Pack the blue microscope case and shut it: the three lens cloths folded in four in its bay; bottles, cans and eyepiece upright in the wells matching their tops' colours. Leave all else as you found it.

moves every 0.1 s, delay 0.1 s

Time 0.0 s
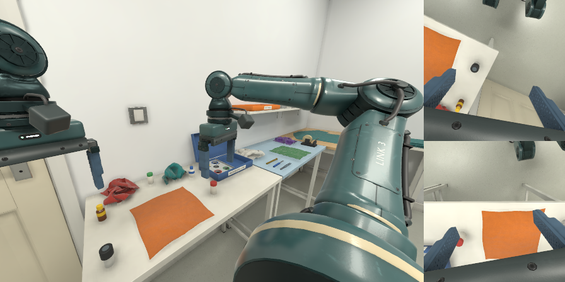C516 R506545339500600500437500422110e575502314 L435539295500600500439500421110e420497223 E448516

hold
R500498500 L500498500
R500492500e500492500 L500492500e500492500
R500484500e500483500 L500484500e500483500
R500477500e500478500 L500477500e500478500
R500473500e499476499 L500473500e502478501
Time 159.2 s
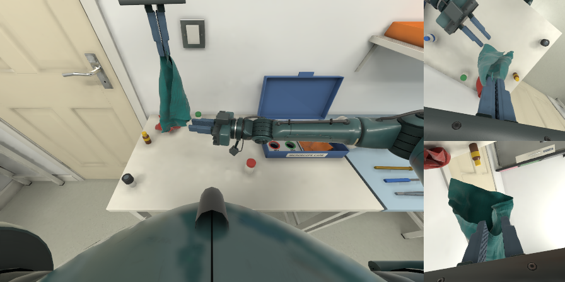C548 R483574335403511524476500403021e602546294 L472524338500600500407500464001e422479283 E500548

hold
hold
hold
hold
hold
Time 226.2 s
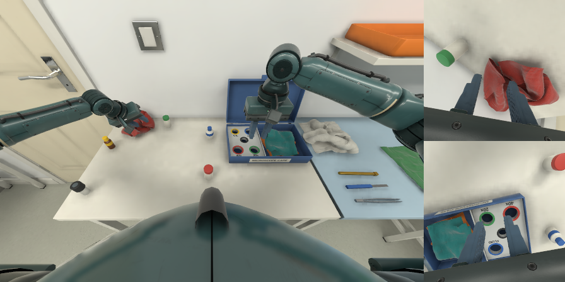C548 R537579327500600500400500500029e603541295 L419604371513581556412536469034e378544275 E500548

L496505502507490492495
L497506502507491492500
L497506502507491492496
L497505502507491492500
L498505502506492493500
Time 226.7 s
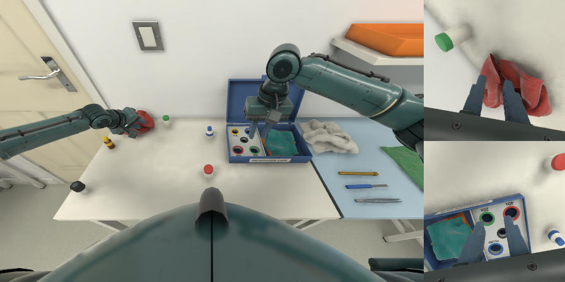C548 R537579327500600500400500500029e603541295 L417607372514570570427555460025e376548270 E500548

L499504501504495495500
L500502501503496497500
hold
L500501500
hold
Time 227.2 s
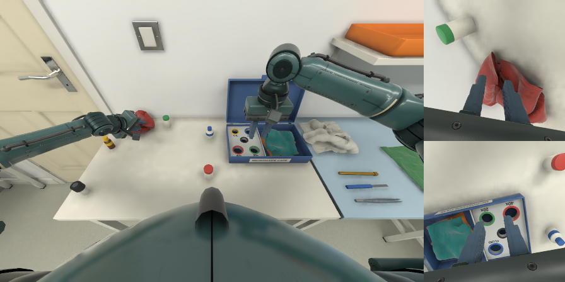C548 R537579327500600500400500500029e603541295 L417608372513567573431559458025e375550269 E500548

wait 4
L499500500
hold
hold
hold
L502502504
L504505508e505501508
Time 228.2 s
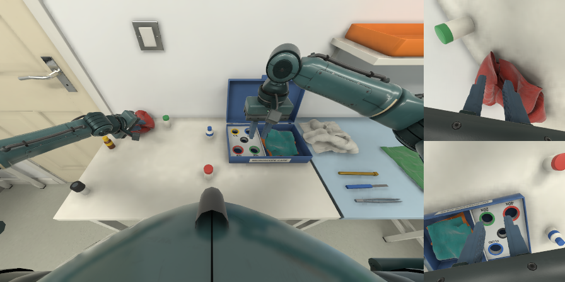C548 R537579327500600500400500500029e603541295 L417608373513567573431559458025e376551270 E500548

L504508510e507502511
L502509510
R500500500 L502508509
L501506506
L501503503
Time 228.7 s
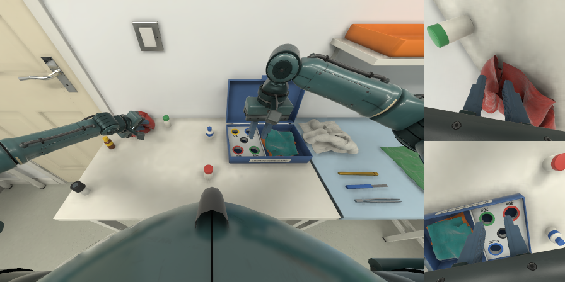C548 R537580327500600500400500500029e603541295 L418613378513567573431559458025e379552274 E500548

hold
hold
L500500500500500500474
hold
hold
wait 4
